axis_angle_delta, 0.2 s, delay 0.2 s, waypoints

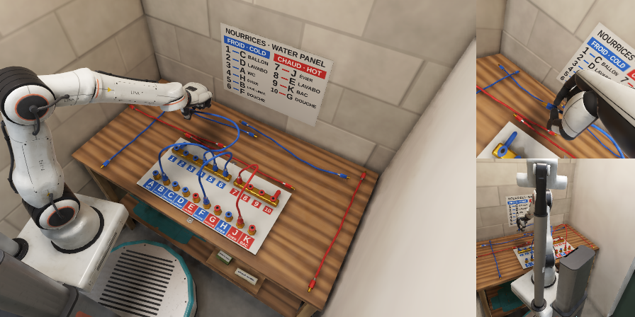R 620 -226 216, 15 5 -99, 97 -18 14, 1, tips 25 50 156, 26 81 157, 9 64 89, -14 61 80, -31 59 73. Base. Camera -221 -623 1124, 58 14 -80, 24 -97 0

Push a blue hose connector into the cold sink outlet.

position: -8.9 4.8 6.0; rotation: -0.50 0.09 0.86 26.9; gripper: 0.1; thumb: 0.3 2.5 -1.4; index: 0.5 -2.2 -1.3; middle: 0.0 -0.1 0.0; ring: 0.0 0.0 0.0; little: 0.1 0.0 0.1
base: 0.0 0.0 0.0
